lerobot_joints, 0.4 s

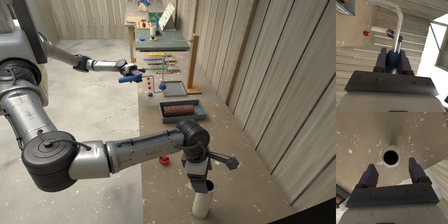R joints 87 80 -90 78 76 -73 45, 501 -681 217, 23 -23 -94, -70 -71 1, 76. L joints 40 32 -53 102 120 -26 25, 530 6 211, 24 -97 2, 1 3 100, 28. Torso joints 381. Base. Camera 227 -937 753, 37 69 -62, 90 -44 4
{"right_j1.pos": 87.4, "right_j2.pos": 79.7, "right_j3.pos": -90.1, "right_j4.pos": 77.7, "right_j5.pos": 76.5, "right_j6.pos": -73.5, "right_j7.pos": 44.6, "right_grip.pos": 80, "left_j1.pos": 40.3, "left_j2.pos": 32.0, "left_j3.pos": -52.5, "left_j4.pos": 101.8, "left_j5.pos": 119.5, "left_j6.pos": -26.4, "left_j7.pos": 25.1, "left_grip.pos": 29, "t1.pos": 381.4, "forward.pos": 0.0, "left.pos": 0.0, "turn_left.pos": 0.0}

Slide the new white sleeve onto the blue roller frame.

{"right_j1.pos": 85.0, "right_j2.pos": 78.7, "right_j3.pos": -90.6, "right_j4.pos": 75.5, "right_j5.pos": 76.8, "right_j6.pos": -69.6, "right_j7.pos": 43.8, "right_grip.pos": 95, "left_j1.pos": 40.3, "left_j2.pos": 31.9, "left_j3.pos": -52.4, "left_j4.pos": 101.7, "left_j5.pos": 119.6, "left_j6.pos": -26.5, "left_j7.pos": 24.9, "left_grip.pos": 1, "t1.pos": 381.4, "forward.pos": 0.0, "left.pos": 0.0, "turn_left.pos": 0.0}
